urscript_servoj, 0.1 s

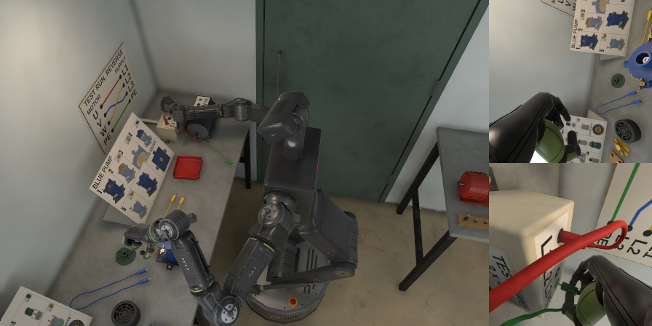R joints 60 33 -55 57 -6 -67 7, 676 -479 917, 1 -88 -47, 100 1 -1, 1, tips 18 36 106, 18 59 107, 7 45 62, -10 43 55, -22 42 50. L joints 60 69 -14 117 65 -101 -14, 442 418 1171, 28 50 -82, -87 49 0, 8, tips 17 -30 106, 18 -64 108, 6 -43 75, -10 -40 66, -21 -39 60. Torso joints 406. Base. Camera -5 792 2220, 15 -59 -80, -98 -21 -3
servoj([1.0417, 0.5821, -0.9620, 0.9947, -0.0975, -1.1653, 0.1281]) # right
rq_move(251) # right
set_thumb([0.018, 0.036, 0.106]) # right
set_index([0.018, 0.059, 0.107]) # right
set_middle([0.007, 0.045, 0.062]) # right
set_ring([-0.010, 0.043, 0.055]) # right
set_little([-0.022, 0.042, 0.050]) # right
servoj([1.0550, 1.1993, -0.2469, 2.0460, 1.1364, -1.7575, -0.2500]) # left
rq_move(233) # left
set_thumb([0.017, -0.030, 0.106]) # left
set_index([0.018, -0.064, 0.108]) # left
set_middle([0.006, -0.043, 0.075]) # left
set_ring([-0.010, -0.040, 0.066]) # left
set_little([-0.021, -0.039, 0.060]) # left
set_torso([0.406])
set_base([0.000, 0.000, 0.0000])

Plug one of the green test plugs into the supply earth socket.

servoj([1.0397, 0.5790, -0.9638, 0.9880, -0.0984, -1.1618, 0.1302]) # right
rq_move(255) # right
set_thumb([0.019, 0.049, 0.099]) # right
set_index([0.021, 0.046, 0.099]) # right
set_middle([0.007, 0.045, 0.063]) # right
set_ring([-0.010, 0.043, 0.056]) # right
set_little([-0.021, 0.041, 0.051]) # right
servoj([1.0569, 1.1972, -0.2489, 2.0448, 1.1349, -1.7584, -0.2504]) # left
rq_move(234) # left
set_thumb([0.017, -0.031, 0.106]) # left
set_ring([-0.010, -0.041, 0.066]) # left
set_little([-0.022, -0.039, 0.059]) # left
